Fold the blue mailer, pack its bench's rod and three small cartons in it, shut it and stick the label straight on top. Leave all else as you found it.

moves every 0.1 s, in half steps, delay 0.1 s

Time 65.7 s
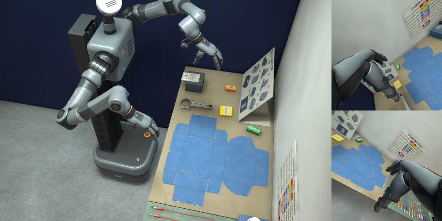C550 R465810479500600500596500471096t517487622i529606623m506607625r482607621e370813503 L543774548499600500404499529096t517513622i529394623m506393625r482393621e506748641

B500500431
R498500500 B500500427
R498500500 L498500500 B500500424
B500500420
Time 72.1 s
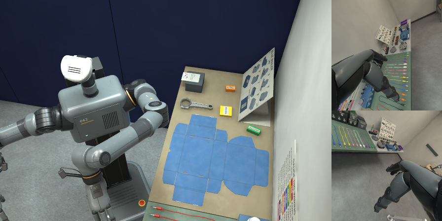C550 R336810382500600500540500408096t517487622i529606623m506607625r482607621e292812470 L439774368500600501460499592096t517513622i529394623m506393625r482393621e485748457

B482498583
B482498584
B482498583
B483498583
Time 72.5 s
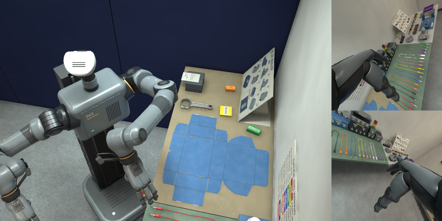C550 R367810376500600500562500421096t517487622i529606623m506607625r482607621e303812450 L471774388499600500438499579096t517513622i529394623m506393625r482393621e494748485

B483498581
B483498579
B483498577
R498500500 B484499573
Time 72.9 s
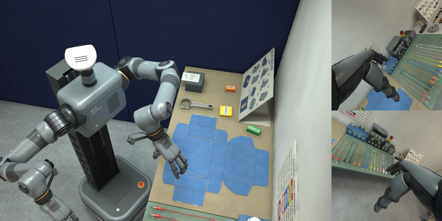C550 R400810377500600500579500439096t517487622i529606623m506607625r482607621e319812433 L496774415499600500421499561096t517513622i529394623m506393625r482393621e495748515

B485499569
B487499565
B488499561
B489499554
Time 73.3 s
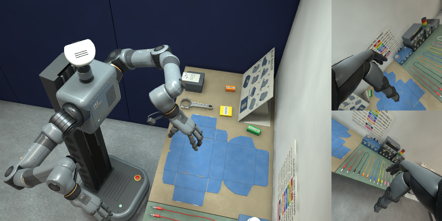C550 R425810385500600500590500457096t517487622i529606623m506607625r482607621e335812423 L512774442499600500410499543096t517513622i529394623m506393625r482393621e490748540

B490499548
R496500500 L498498498 B491499541
B493499534
R498500498 L498500498 B495499526
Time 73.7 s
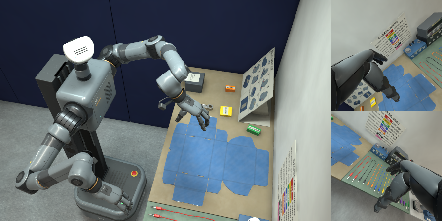C550 R442810394500600500596500471096t517487622i529606623m506607625r482607621e347812418 L520774463499600500404499529096t517513622i529394623m506393625r482393621e483748556

B496499519
B497499512
R498500500 L500500498
hold
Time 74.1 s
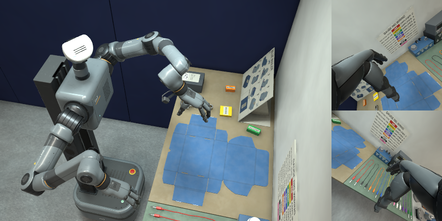C550 R449810398500600500597500477096t517487622i529606623m506607625r482607621e353812416 L522774472499600500403499523096t517513622i529394623m506393625r482393621e480748562

L498500498
hold
hold
hold
